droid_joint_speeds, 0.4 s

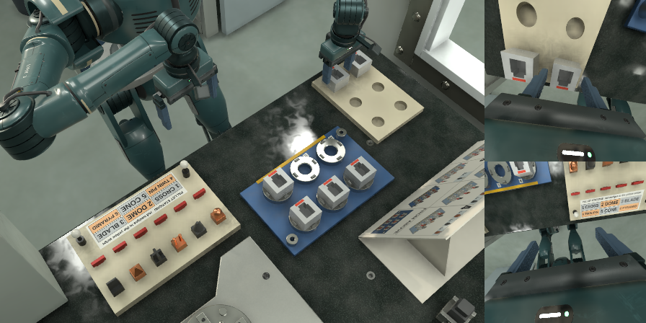R joints 106 40 -83 123 -70 98 -94, 333 -117 257, 0 0 -100, 0 -100 0, 110. L joints 88 73 -102 118 83 -78 42, 377 321 65, 0 1 -100, -8 -100 -1, 66. Torso joints 420. Base. Camera 904 -463 1085, -41 34 -85, 67 74 -2

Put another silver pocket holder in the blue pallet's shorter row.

[0.00, 0.00, 0.00, 0.00, 0.00, 0.00, 0.00, 0.00, -0.09, -0.03, -0.03, -0.04, -0.08, 0.10, 0.01, 0.40, 0.000, 0.000, 0.000, 0.000]
